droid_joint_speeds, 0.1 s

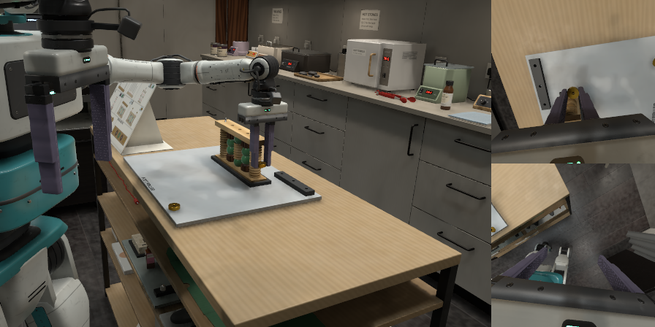R joints 130 52 -96 123 -56 97 -108, 318 -195 274, 0 0 -100, 0 -100 0, 128. L joints 73 62 -65 85 -99 98 148, 493 422 95, 0 0 -100, -79 -62 0, 29. Torso joints 388. Base. Camera 655 -749 493, -16 93 -32, 98 18 3

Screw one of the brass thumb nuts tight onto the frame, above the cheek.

[0.00, 0.00, 0.00, 0.00, 0.00, 0.00, 0.00, 0.00, 0.42, -0.09, 0.15, -0.12, 0.08, 0.53, -0.02, 1.00, 0.000, 0.000, 0.000, 0.00]
